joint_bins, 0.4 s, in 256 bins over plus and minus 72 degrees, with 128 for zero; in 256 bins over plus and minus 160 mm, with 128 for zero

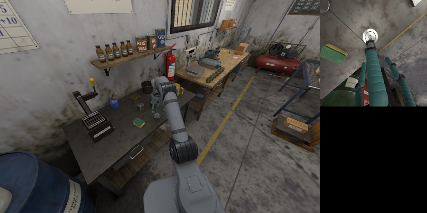R joints 2 -3 51 66 -21 74 -51, 685 3 907, -1 -1 -100, 53 -85 0, 84. Torso joints 749. Base. Head -14 42. Camera 21 148 1590, 72 -18 -67, -24 -97 0

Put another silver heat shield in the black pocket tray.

127 130 155 89 123 143 122 168 128 128 128 128 128 128
